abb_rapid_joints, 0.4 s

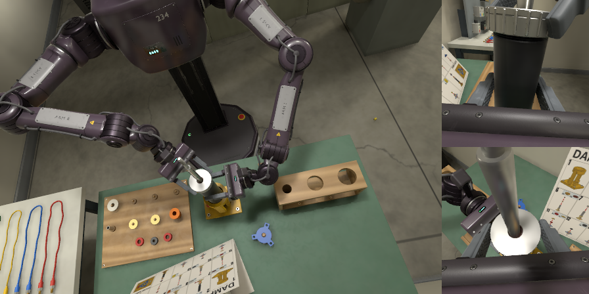R joints 98 45 -110 116 -31 -24 -68, 546 -23 1017, 58 47 -67, 63 -78 0, 71. L joints 64 30 -102 63 4 59 -119, 546 -25 929, -10 -99 -10, -99 10 -1, 60. Torso joints 762. Base. Camera 816 132 1745, -44 -8 -89, 25 95 -21
T_ROB_R: MoveAbsJ [98.4,44.6,-110.0,116.4,-31.2,-23.6,-68.5], vmax, fine, tool0;
T_ROB_R: g_MoveTo 70.6;
T_ROB_L: MoveAbsJ [64.2,30.0,-102.0,63.5,4.5,58.7,-119.4], vmax, fine, tool0;
T_ROB_L: g_MoveTo 59.8;
Set_torso [762.3];
Set_base [0.0,0.0,0.0];

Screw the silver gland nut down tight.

T_ROB_R: MoveAbsJ [93.8,24.9,-100.1,112.2,-70.5,-47.2,-13.8], vmax, fine, tool0;
T_ROB_R: g_MoveTo 59.7;
T_ROB_L: MoveAbsJ [63.9,29.8,-101.7,63.1,4.4,58.7,-119.0], vmax, fine, tool0;
T_ROB_L: g_MoveTo 49.8;
Set_torso [763.7];
